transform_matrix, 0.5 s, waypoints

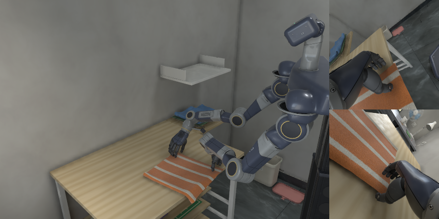R 620 -250 823, 18 2 -98, 33 94 8, 58, tips 15 11 124, 21 83 125, 4 84 125, -12 84 121, -27 86 110. L 380 -173 823, 6 1 -100, 34 94 3, 58, tips 15 -10 124, 21 -83 126, 4 -83 125, -13 -84 121, -28 -86 110. Base. Camera 241 1145 1735, 29 -87 -39, -95 -30 -3
right matrix: -0.926 0.330 0.182 0.620 0.339 0.941 0.017 -0.250 -0.165 0.077 -0.983 0.823; gripper: 0.058; thumb: 0.015 0.011 0.124; index: 0.021 0.083 0.125; middle: 0.004 0.084 0.125; ring: -0.012 0.084 0.121; little: -0.027 0.086 0.110
left matrix: -0.939 0.338 0.059 0.380 0.339 0.941 0.013 -0.173 -0.051 0.032 -0.998 0.823; gripper: 0.058; thumb: 0.015 -0.010 0.124; index: 0.021 -0.083 0.126; middle: 0.004 -0.083 0.125; ring: -0.013 -0.084 0.121; little: -0.028 -0.086 0.110
base: 0.000 0.000 0.000

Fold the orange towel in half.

right matrix: -0.925 0.331 0.184 0.620 0.340 0.940 0.017 -0.250 -0.167 0.078 -0.983 0.815; gripper: 0.051; thumb: 0.015 0.016 0.124; index: 0.021 0.079 0.125; middle: 0.004 0.080 0.125; ring: -0.012 0.080 0.121; little: -0.027 0.084 0.110
left matrix: -0.939 0.337 0.060 0.380 0.339 0.941 0.012 -0.173 -0.052 0.031 -0.998 0.815; gripper: 0.053; thumb: 0.015 -0.014 0.124; index: 0.021 -0.080 0.126; middle: 0.004 -0.080 0.125; ring: -0.013 -0.080 0.121; little: -0.027 -0.084 0.110
